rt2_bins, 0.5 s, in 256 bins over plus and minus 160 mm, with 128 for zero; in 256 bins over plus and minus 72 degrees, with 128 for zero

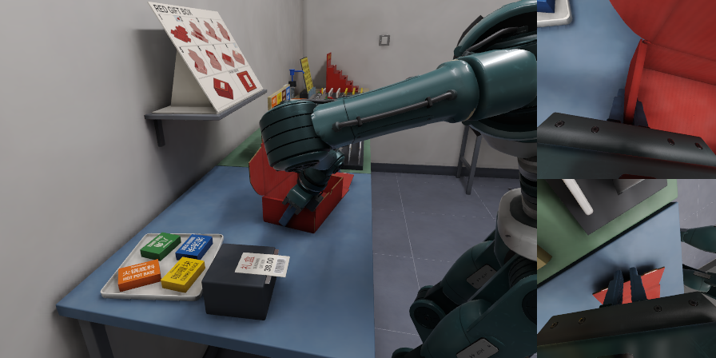R 499 -223 27, -27 18 -95, -96 -10 26, 13. L 473 144 21, 51 5 -86, 9 -100 0, 9. Base. Camera 67 802 453, 53 -76 -38, -83 -55 -4

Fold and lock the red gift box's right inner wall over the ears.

0 125 157 123 175 109 128 224 128 128 128 128 128 128 255 128 128 128
